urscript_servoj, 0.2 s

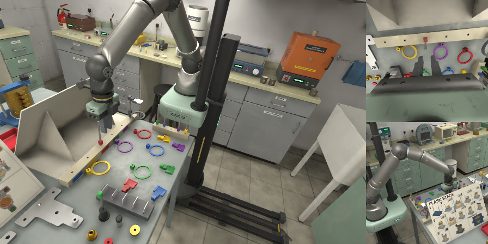R joints -71 35 4 94 -3 51 76, 191 534 130, 0 0 -100, 0 -100 0, 18. Torso joints 568. Base. Camera -189 986 591, 18 -79 -58, -94 -32 14
servoj([-1.2456, 0.6105, 0.0694, 1.6330, -0.0483, 0.8957, 1.3321])
rq_move(213)
set_torso([0.568])
set_base([0.000, 0.000, 0.0000])

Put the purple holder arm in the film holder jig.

servoj([-1.3243, 0.5236, 0.0784, 1.7321, -0.0485, 0.8829, 1.4217])
